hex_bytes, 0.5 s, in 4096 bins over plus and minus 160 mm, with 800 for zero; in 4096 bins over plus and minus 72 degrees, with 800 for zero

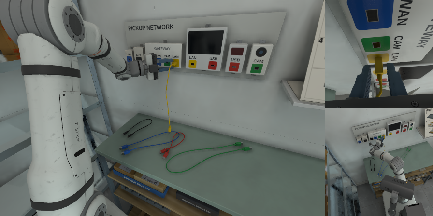R 33 160 701, 95 -1 32, -1 -100 0, 25. Base. Camera 549, -2 49 87, 100 4 0

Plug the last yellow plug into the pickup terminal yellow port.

7F87F47298048037F9C1C800800800
